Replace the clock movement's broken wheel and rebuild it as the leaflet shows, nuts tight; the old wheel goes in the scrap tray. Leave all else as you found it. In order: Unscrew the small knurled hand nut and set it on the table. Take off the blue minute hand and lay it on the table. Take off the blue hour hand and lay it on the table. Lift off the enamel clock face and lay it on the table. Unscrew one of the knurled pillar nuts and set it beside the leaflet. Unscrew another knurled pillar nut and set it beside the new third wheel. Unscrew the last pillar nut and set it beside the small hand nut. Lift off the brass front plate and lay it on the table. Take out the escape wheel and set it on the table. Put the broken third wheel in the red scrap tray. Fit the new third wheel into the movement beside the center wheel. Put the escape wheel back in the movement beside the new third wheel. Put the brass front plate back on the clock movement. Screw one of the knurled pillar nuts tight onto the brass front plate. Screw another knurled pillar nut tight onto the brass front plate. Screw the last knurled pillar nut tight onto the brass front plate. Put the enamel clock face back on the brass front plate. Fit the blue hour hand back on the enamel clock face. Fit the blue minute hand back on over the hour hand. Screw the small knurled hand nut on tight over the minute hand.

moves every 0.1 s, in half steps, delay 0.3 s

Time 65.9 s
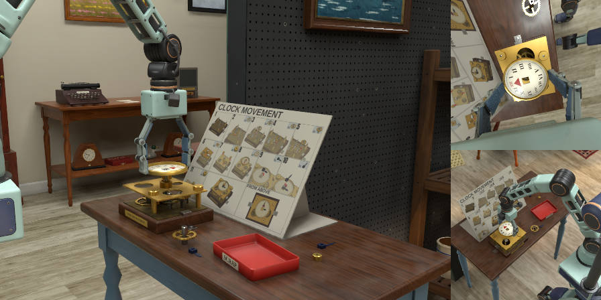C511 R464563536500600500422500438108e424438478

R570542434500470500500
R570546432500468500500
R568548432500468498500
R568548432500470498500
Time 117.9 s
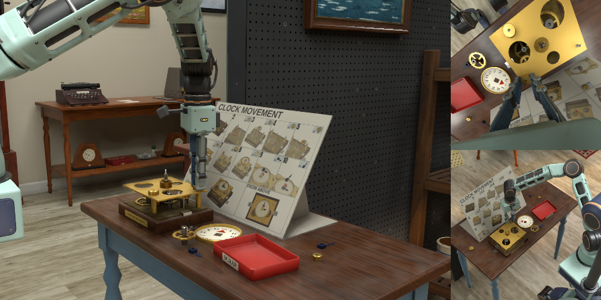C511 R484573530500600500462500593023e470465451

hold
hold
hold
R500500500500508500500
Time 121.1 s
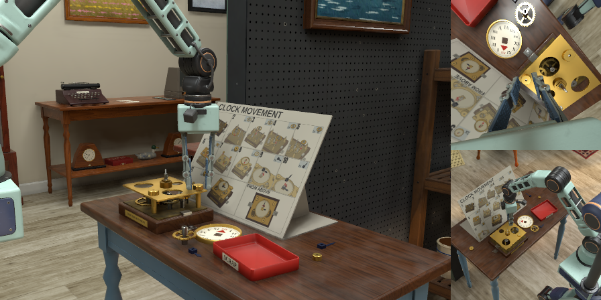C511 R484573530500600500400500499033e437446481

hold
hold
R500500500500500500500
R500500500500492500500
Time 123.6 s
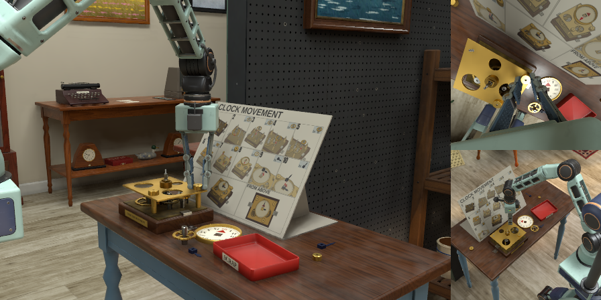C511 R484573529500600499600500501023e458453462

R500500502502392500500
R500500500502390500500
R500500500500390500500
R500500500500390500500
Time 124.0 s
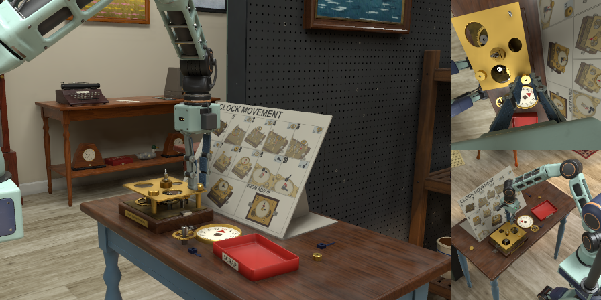C511 R484573529500600499574500568023e463457457

R500500500500398500500e523528480
R500500500500436500500
hold
R500500500500498500500
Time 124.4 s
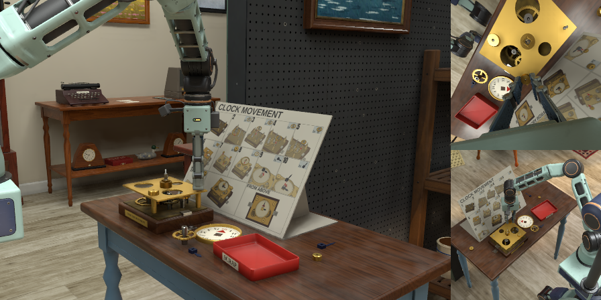C511 R484572530500600500488500599023e469463452

hold
R500500500500500500510
hold
hold
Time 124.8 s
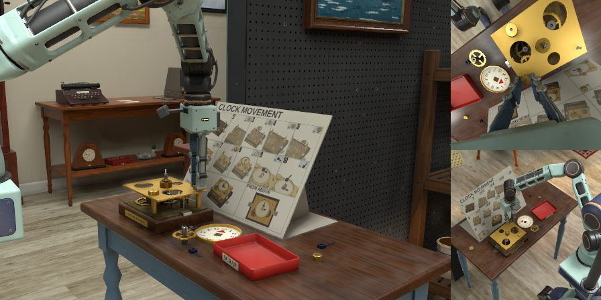C511 R484572530500600500461500592023e471465451

hold
R498500500500508500500
R500500500500548500500
R500500500500590500500
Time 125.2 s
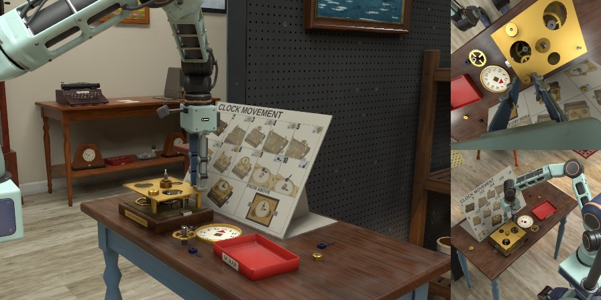C511 R484572530500600500461500592033e471465451

R500500500500612500500e478472516
R498500500500614502500
R500500500502612502500
R500498500500614500500
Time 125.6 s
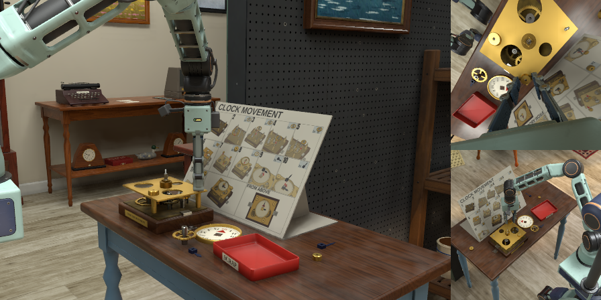C511 R484573530500600500507500600033e468462453

R500498500500614500500
R500500500500612500500e475482522
R500500500500614502500
R500500500500612502500
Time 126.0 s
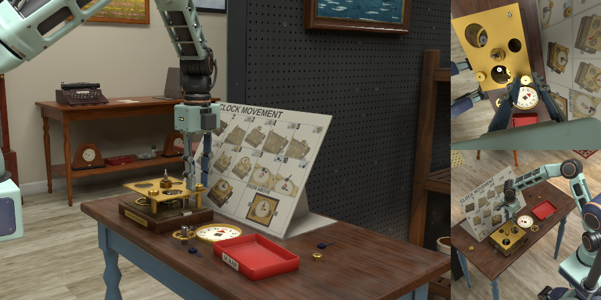C511 R484572530500600500581500559033e463456458

R500500500500614500500
R500500500500614500500
R500500500500614500500
R500500500500614502500e477490522
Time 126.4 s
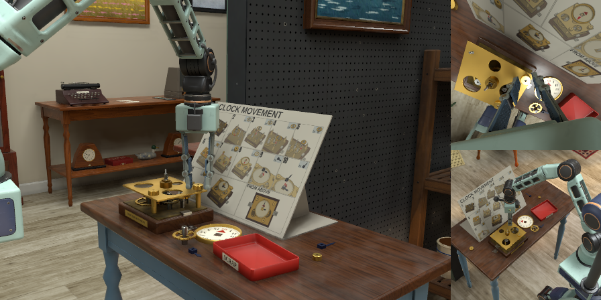C511 R484572530500600500597500476033e457452463

R500500500500612502500
R502500500500614500500
R500500502500612500500
R498500500500606500486
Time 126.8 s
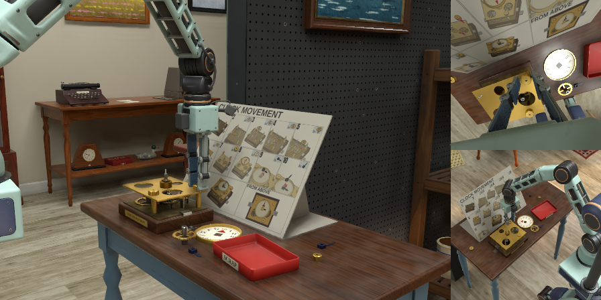C511 R484573530500600500544500410033e451449469

R502498500500564500500
R500498500500522500500
hold
R500500502502492500500
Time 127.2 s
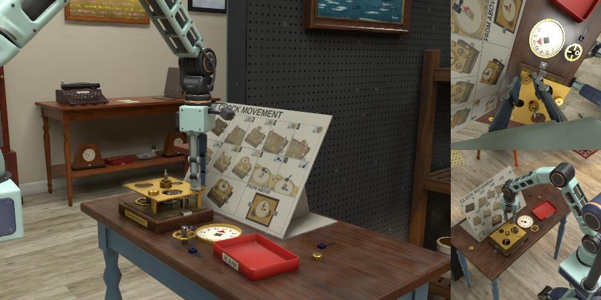C511 R484573530500600500466500406026e445447474

R500500502500452500500e516502483
R500500502500408498500
R500500502500388500500
R500500500500384500500
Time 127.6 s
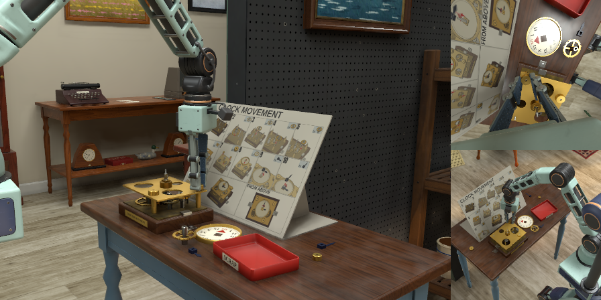C511 R484573529500600500469500405023e444447475

R500500500500384500500
R500500500500384500500
R500500500500388500500e532514470
R500500500500388500500
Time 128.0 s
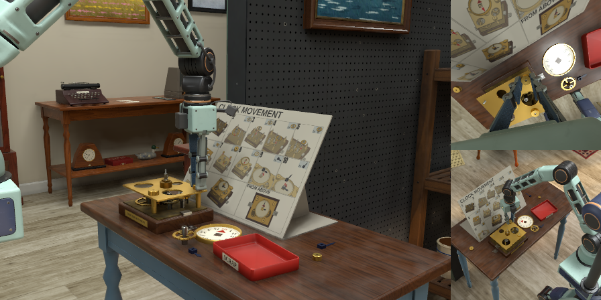C511 R484573530500600500551499414023e449448470

R500498500500386500500
R500498500500386498500
R502498500500386498500
R502498500500386500500e532524470
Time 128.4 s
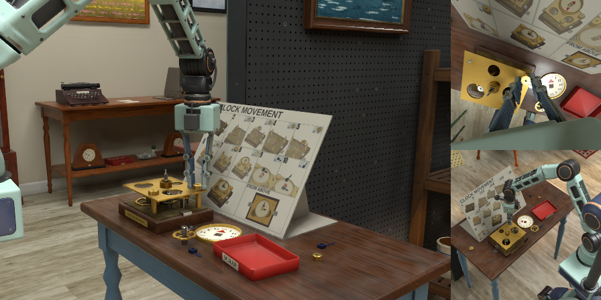C511 R484572530500600500598500483023e456451464

R502498500500388500500
R502498500502386500500
R502498500502386498500
R502498500500386498500e527528477
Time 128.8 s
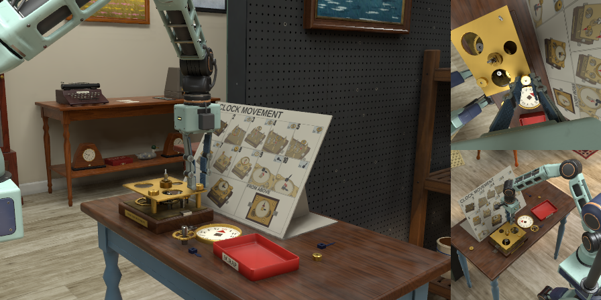C511 R484572530500600500576500564023e462456458

R502498500500386498500
R502498500500394500500
R502498500500434500500
R502498500502478500500
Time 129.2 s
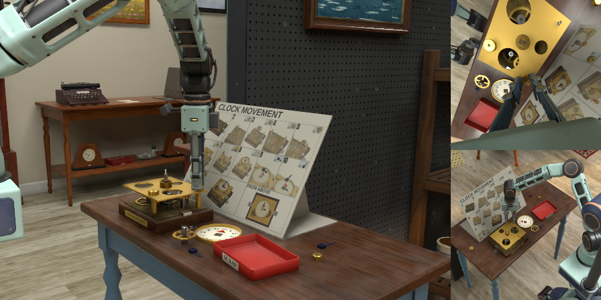C511 R484572530500600500511500599023e468461453

hold
hold
R502500502500502500510
hold
